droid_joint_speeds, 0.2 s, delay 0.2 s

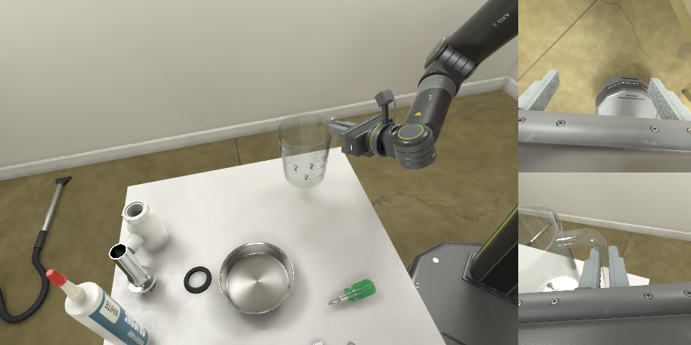R joints -26 25 115 -43 -112 103, 167 -548 147, -32 -88 -35, -93 35 -4, 9. L joints 44 8 53 10 -96 5, 641 234 108, 0 0 -100, 0 -100 0, 110. Torso joints 840. Camera 734 -317 640, -52 -45 -73, -57 81 -9

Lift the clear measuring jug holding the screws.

[-0.11, 0.17, 0.17, 0.08, 0.11, -0.39, 1.00, 0.00, 0.00, 0.00, 0.00, 0.00, 0.00, 0.00, 0.000]
